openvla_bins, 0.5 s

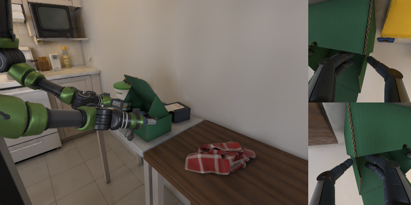R -19 68 714, 48 -1 88, -86 -22 47, 27, tips 0 -24 145, 12 20 147, -12 20 146. L -145 13 860, 91 18 38, -31 -30 90, 28, tips 0 26 146, 12 -21 147, -12 -19 146. Base. Camera 436, -2 -93 -36

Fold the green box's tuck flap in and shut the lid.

112 129 92 122 128 121 50 128 128 128 128 128 128 128 128 128 91 120 116 135 129 134 51 128 128 128 128 128 128 128 128 128 128 128 128
